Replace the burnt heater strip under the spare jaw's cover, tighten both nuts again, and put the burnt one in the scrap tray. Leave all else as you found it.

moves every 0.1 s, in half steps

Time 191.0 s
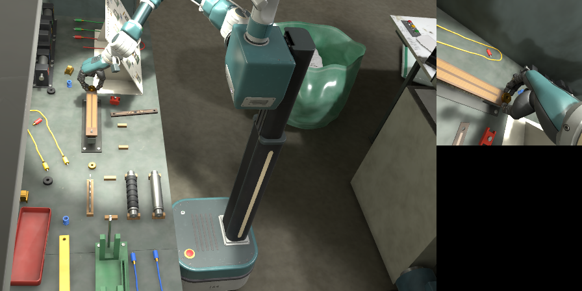C546 R440826613500600500400500495023t515527624i524565626m507565626r490541566l478539559e500741681

Ri500499500m500495500
Rt500503501m499500500
Rt500502500i499496499m499497499
Rt501509497i499492498m499494497r500500497l501500498
Rt501516495i498489497m500490496
R502498500500504500500t501516495r500500497l501500497
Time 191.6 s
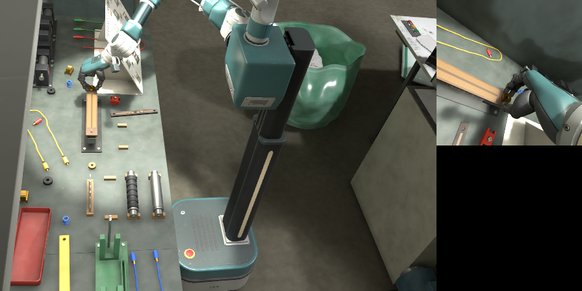C546 R440826613500600500400500495018t516529624i524563625m506563625r490541564l479540558e500741681

R502498498500522502500t500510497i499493498m500494498r500500497
R502498498500546502500m500495498l500500498
R502498498500576500500r499500497l500500498
R502498498500600500500r499500497l500501498
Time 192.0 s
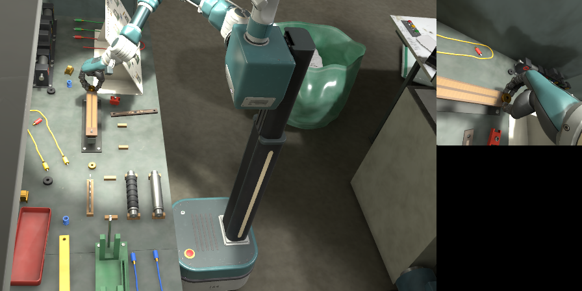C546 R440826613499600499401499516018t514529624i524562625m506562625r491540561l479540555e495742676

R502496498502612500500
R500496498502614500500t502512497r500501497l500501498e446518415
R500496498500614500500t503514496i498493498m500493497l500501498
R500496498500614502500t503516496i498492498r500501498l500501498
